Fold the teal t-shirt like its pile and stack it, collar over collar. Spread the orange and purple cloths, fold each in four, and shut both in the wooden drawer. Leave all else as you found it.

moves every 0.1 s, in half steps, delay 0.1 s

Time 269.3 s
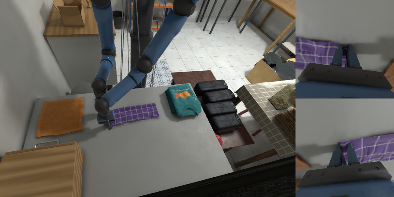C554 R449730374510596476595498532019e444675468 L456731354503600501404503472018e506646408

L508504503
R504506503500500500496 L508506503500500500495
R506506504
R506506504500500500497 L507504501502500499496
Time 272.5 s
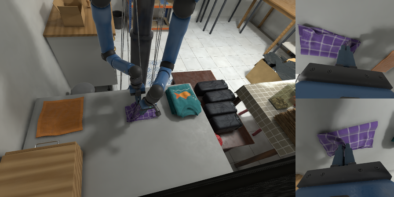C554 R504713390513597478597492524008e445676462 L509713369472596499413474458002e548674443

R550526512502502495500 L549528515501498506500
R546526514 L545528512500498504500
R543528513501502497500 L543528511501500506500
R541526512501502497500 L541528512499500507500
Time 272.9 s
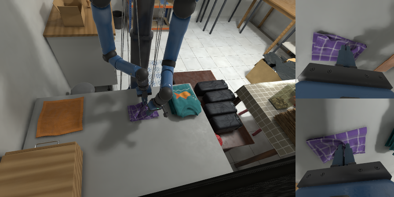C554 R515719393515597479597490523008e448676459 L520719372466594499415469457002e551675450

R538526511501500497500 L536528512499498507500
R533528509500500496500 L533528509501498506500
R528526507500502496500 L528526507500498504500
R516514506 L515516504499500503500
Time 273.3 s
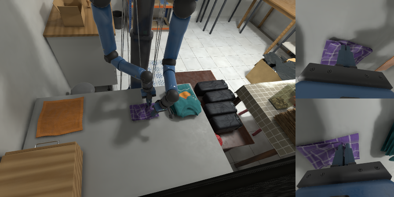C554 R523725395517596479597488521008e450675457 L528725374461592498418464456002e552676455

R505504502 L505506502
hold
hold
R506500504502500499500 L505500502
R513500509 L512500503
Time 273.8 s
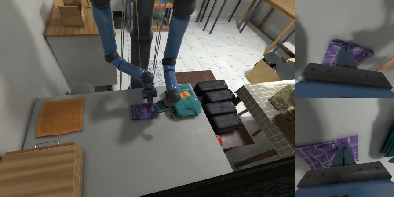C554 R524726395517596479597487521008e451675457 L529727374461592498418464456002e552676456

R515498508501500497500 L512500503
R511500506501500497510 L510500502500500500514
R506502504501498497500 L507500501501500497500
R505502502500498496500 L506502499
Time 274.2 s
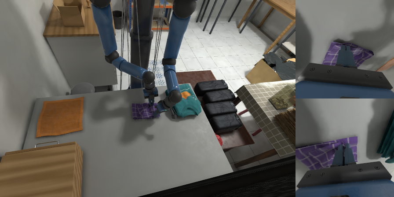C554 R527726397519596480597485521008e452675457 L532727375460592498418464456002e552676456

R505500502502500495500 L504502500501500493500
R505500502502500495500 L505500502502500490500
R507500501501500493500 L508500503504500489500
R508500503501498493500 L510502502503500488500
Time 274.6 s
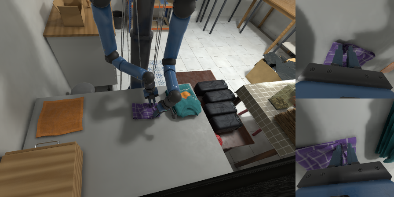C554 R528726397523596481596482521018e452675457 L533727375465594499416468456016e552676456

R511498504502498490500 L511502504501500488500
R512498503502500490500 L515500504499500489500
R514500502502500490500 L518502505499500489500
R517500503501498488500 L518502505501500488500
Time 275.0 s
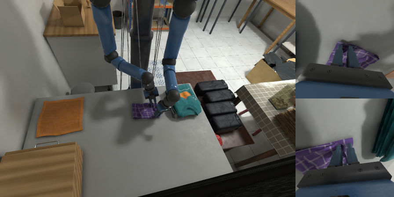C554 R530726398529594482594475522018e451675457 L536728376473596500414476455016e552676456

R520498504501498488500 L520500504502500490500
R522498505504498489500 L522498505
R520498504504498489500 L521498503500500496500
R514496502502500490500 L519498502502500495500
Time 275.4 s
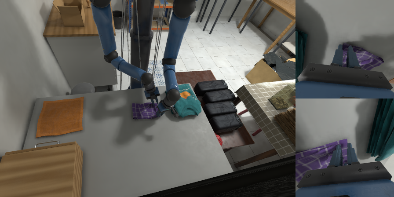C554 R535726399537592485592467522018e451675457 L540728377479598501412482455016e552676456

R504486505 L511492499502496495500
R495474504499500498503 L505484497503492496503
R487462506499500503500 L502472495503490496500
R480454505499500503504 L503462492501490497500
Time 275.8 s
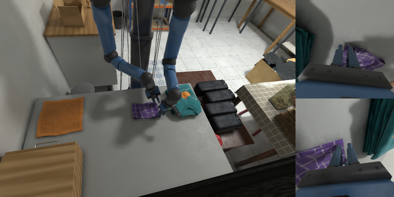C554 R536723399541590485590463522018e450675458 L543726377483598502413486453016e552676455

R476458505499500503500 L503452492501490497500
R472466502500500504500 L503450492503490496500
R465478496499496507500 L502468495
R456490492498494510500
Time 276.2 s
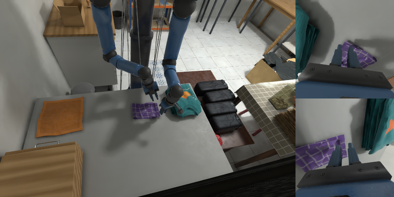C554 R531714400539591485591465522022e448676459 L543716375485599502417488446019e552676452

R441494488499492512500
R427494485499492512500
R415496484498492510503
R407498481496492511500
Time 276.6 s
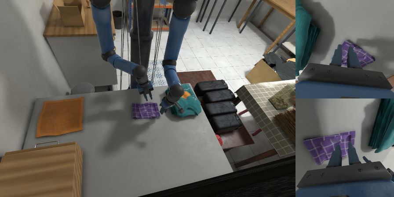C554 R518712398532594486592472528022e445676462 L544715375485599502417489445019e552676451

R406498478497492512500
R406498478499492512504
R411498480499492512500
R415500482497492512500
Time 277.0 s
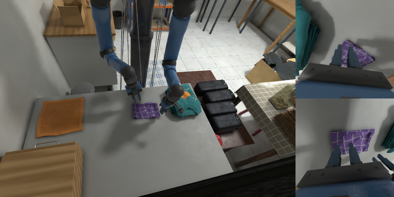C554 R498712393526595486592480534026e441675467 L543715375485599502417489445019e552676451

R421500482496492511500
R425502482500492509500 L498498501
R428502483500492509500
R430502482500492509500
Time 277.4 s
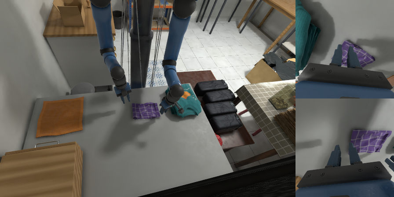C554 R480712389520597486591487540026e442675470 L543715375485599502417489445019e552676451

R431502484500492509500
R433502485500492509500
R433502485500494509500
R435502484499494507500
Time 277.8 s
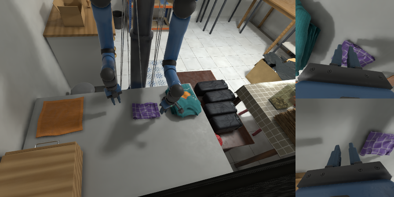C554 R465712386515598488588492546026e443675469 L543715375485599502417489445019e552676451

R435504484499492507500
R438504485500492509500
R439504487502492508500
R443506487502492508500
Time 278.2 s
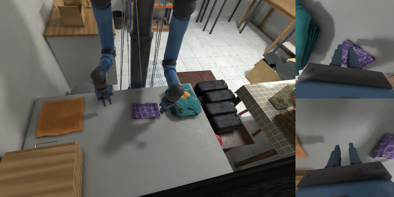C554 R450713382511599488586497551026e444676466 L543715375485599502417489445019e552676451

R465504492
R490500498499498503500
R500498500
hold
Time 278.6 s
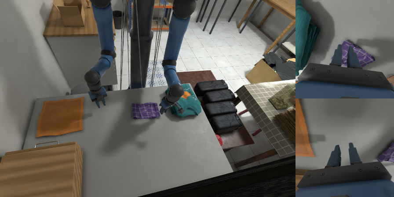C554 R442714380508599489584500555026e445676464 L543715375485599502417489445019e552676451

L496500502
L477500508499504498500
L457500518497510495503
L447500525499512494500
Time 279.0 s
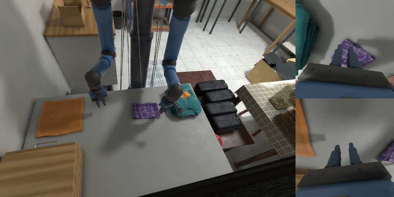C554 R443714380508599488584500555026e445676464 L541715376486599502416489446019e552676452

L446500525499512494504
L446500525497512495500
L447502525497512495500
L447502523499512494500
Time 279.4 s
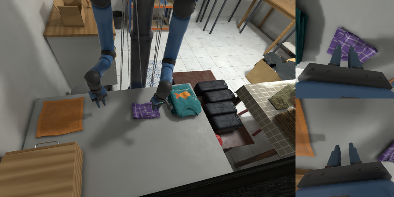C554 R442714380508599488584500555026e445676464 L529715381491600502411493455023e552676456

L447500523499512494500
L447500523498512496500
L447500525498512496503
L447500525497512495500
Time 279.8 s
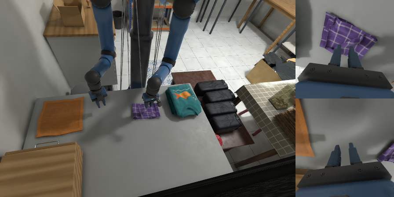C554 R443714380508599488584500555026e445676464 L518716386496600501407497463023e552676456

L451500523499510494500
L471500514501506497500
L491500504
hold
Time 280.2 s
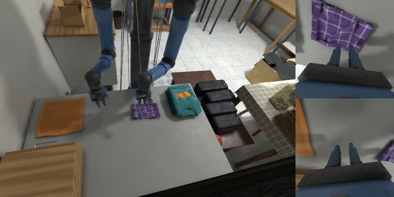C554 R443714380508599488584500555026e445676464 L508716391500600500405501470026e551676455

hold
hold
hold
L500500500500462500500
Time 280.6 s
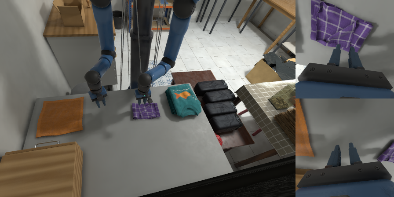C554 R443714380508599488584500555026e445676464 L508716391500600501405500470026e551676455

L500500500500424500500
L500500500500412500500
L500498500500412500500
L500498500500410500500
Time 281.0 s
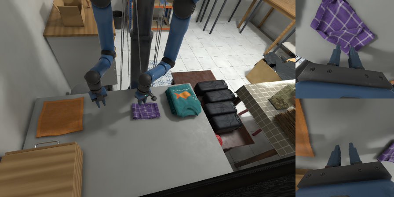C554 R443714380508599488584500555026e445676464 L508716390500600501427500431026e551676455

L500500500500410500500
L500500500500412500500
L500500500500412500500
L500500500500410500500
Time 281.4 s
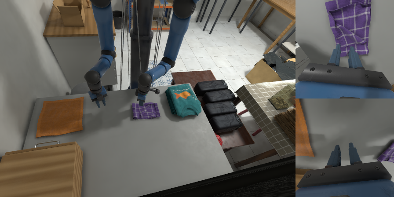C554 R443714380508599488584500555026e445676464 L508716390499600500487500401026e551676455

L500502500502414499500
L499510503502432499500
L498520505500452500500
L498524505500462500500
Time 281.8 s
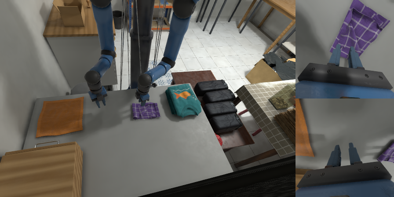C554 R443714380508599488584500555026e445676464 L508717391500600501546501411026e551676455

L500524504500464500500
L500524504500464500500
L502522504500464500500
L501522502500466500500
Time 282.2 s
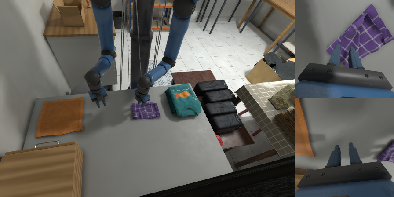C554 R443714380508599488584500555026e445676464 L508722392500600501570501428026e552676457

L500520500500468500500
L498518501500480500500
L501518502
L500518500
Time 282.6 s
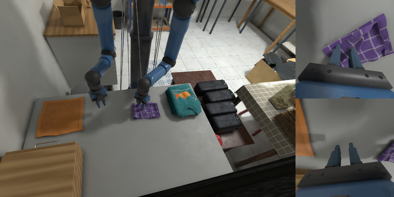C554 R443714380508599488584500555026e445676464 L508727392500600501584501446026e552676457

L500516500
hold
L500502500
hold
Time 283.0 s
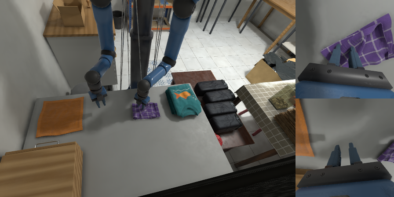C554 R443714380508599488584500555026e445676464 L508730392500600501584501446026e553676458

hold
L500502500
L500504500500498500497
hold
L500504500500500500500
hold
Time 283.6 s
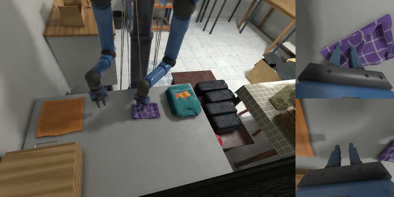C554 R443714380508599488584500555026e445676464 L508730392500600501584501446026e553676458

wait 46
L500504500500500500497
hold
L499504503500500500494
L497504504
L496504502500500500494
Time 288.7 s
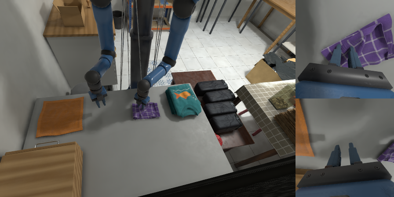C554 R443714380508599488584500555026e445676464 L508730392500600500584500446023e553676458

L496504502500500500496
L497504504500500500494
L497504504500502500495
L497504504500502500496
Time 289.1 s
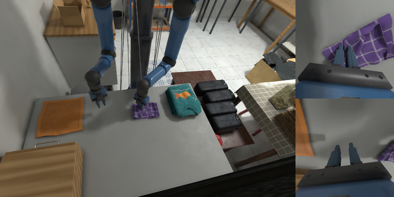C554 R443714380508599488584500555026e445676464 L507730392500600500584500446012e553676458

L494504505502500499497
L492504506
L495504504501500502497
L499502503
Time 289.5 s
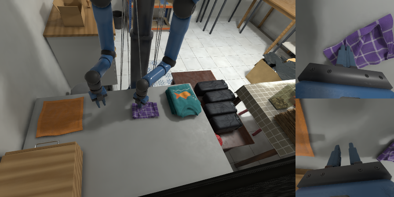C554 R443714380508599488584500555026e445676464 L506730393500600500584500446003e552676457

L501494502
L504484498500500500504
L506474495
L508472494
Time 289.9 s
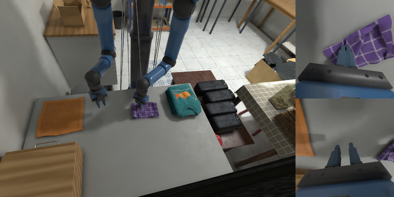C554 R443714380508599488584500555026e445676464 L506729393499600500584501446002e553676458

L507482497
hold
hold
hold
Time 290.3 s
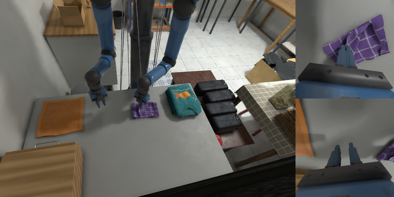C554 R443714380508599488584500555026e445676464 L507725392500600500584500446002e553676458

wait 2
L510488493504500503500
L522478485505500506500
L528480480503500507500
L529488482505500506500
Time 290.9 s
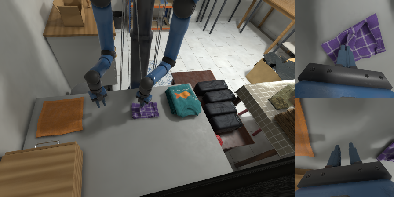C554 R443714380508599488584500555026e445676464 L510722390496600503584505446002e552676457

L532496478507500510500
L534504478509500514500
L534508478509500515500
L534510478509500515500
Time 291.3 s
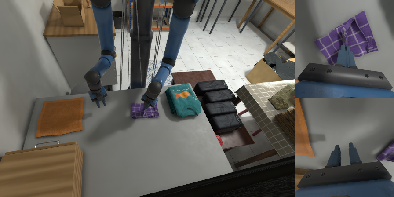C554 R443714380508599488584500555026e445676464 L517722386487599508583515446002e552676455

L531510481509500514500
L527510483510500511500
L525512484510500511500
L524512485508500512500
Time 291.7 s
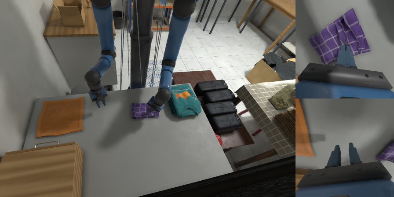C554 R443714380508599488584500555026e445676464 L524724381477596515581528448002e551675451

L522514490508500512500
L520512491508500512500
L511506495
L504502498
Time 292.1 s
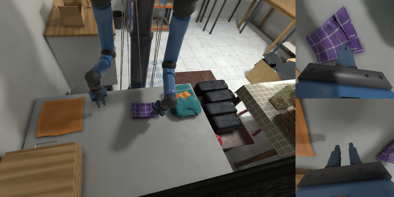C554 R443714380508599488584500555026e445676464 L529727379468593521578538450002e551675447

hold
hold
hold
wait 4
L500500500499500498514
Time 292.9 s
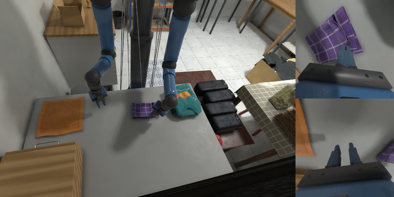C554 R443714380508599488584500555026e445676464 L529727379469593521578537450002e551675446

L502502499495500494500
L504502498492500488500
L505502497491500486500
L505500496491500485500
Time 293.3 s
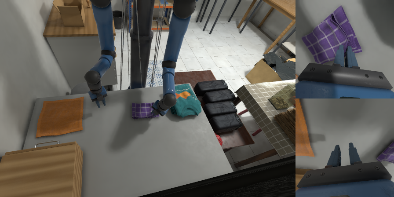C554 R443714380508599488584500555026e445676464 L529727378475595517580530448016e551675448

L506500495491500485500
L512502492489500485500
L515502491488500484500
L515502491490500483500
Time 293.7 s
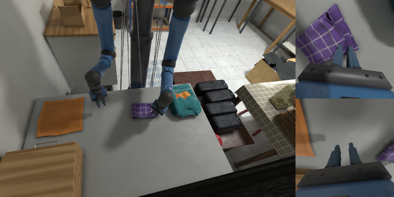C554 R443714380508599488584500555026e445676464 L531727377486599509583517447016e551675450

L519502489490500483500
L523500487492500488500
L523498487495500494500
L522498485495500494500
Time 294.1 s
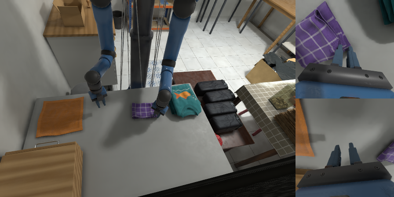C554 R443714380508599488584500555026e445676464 L536728374497600503584504446016e551675451

L517498485495498494500
L509488487498492496500
L503478488500488500503
L500466487500486500500
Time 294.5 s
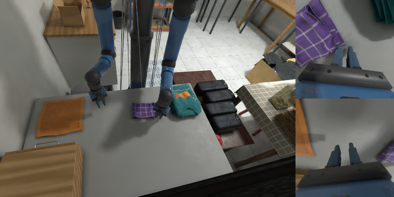C554 R443714380508599488584500555026e445676464 L539726371500600500586500449016e551675450

L500458487500484500500
L498460486500484500500
L495468485500484500505
L488476479497480499500
